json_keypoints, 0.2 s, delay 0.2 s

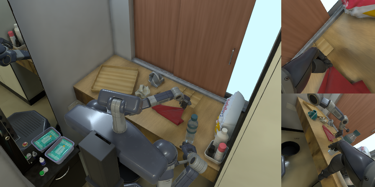R 293 -231 932, 15 15 -98, 71 67 21, 96, tips 15 -12 123, 21 105 125, 4 106 125, -13 107 122, -28 104 102. L 703 -11 830, -6 1 -100, -98 18 6, 0, tips 12 -50 122, 21 -43 123, 3 -53 127, -12 -47 122, -27 -48 110. Base. Camera -453 -498 2235, 55 43 -72, 60 -80 -1
{"right": {"points": [275.2, -249.2, 1049.5, 252.1, -270.2, 919.9, 334.4, -192.2, 944.5], "thumb": [15.0, -12.1, 123.0], "index": [21.0, 104.7, 124.6], "middle": [3.6, 106.0, 125.2], "ring": [-12.8, 106.7, 121.5], "little": [-28.1, 104.4, 102.2]}, "left": {"points": [710.3, -12.7, 950.2, 693.5, -9.5, 831.0, 713.1, -13.0, 829.8], "thumb": [11.7, -50.4, 121.7], "index": [21.2, -43.3, 123.2], "middle": [2.7, -53.5, 127.0], "ring": [-12.4, -47.3, 121.7], "little": [-27.1, -48.4, 109.7]}, "base": [0.0, 0.0, 0.000]}

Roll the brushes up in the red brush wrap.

{"right": {"points": [275.4, -249.1, 1049.3, 252.3, -270.1, 919.7, 334.6, -192.1, 944.4], "thumb": [15.2, -11.9, 123.5], "index": [21.0, 105.9, 124.4], "middle": [3.7, 106.2, 125.2], "ring": [-12.7, 106.3, 121.6], "little": [-28.0, 104.6, 102.3]}, "left": {"points": [710.6, -13.2, 945.0, 693.0, -9.7, 825.8, 716.7, -14.0, 824.6], "thumb": [15.2, -32.9, 124.1], "index": [21.6, -60.5, 126.2], "middle": [3.8, -61.7, 125.6], "ring": [-13.0, -62.2, 121.8], "little": [-28.6, -63.6, 110.1]}}
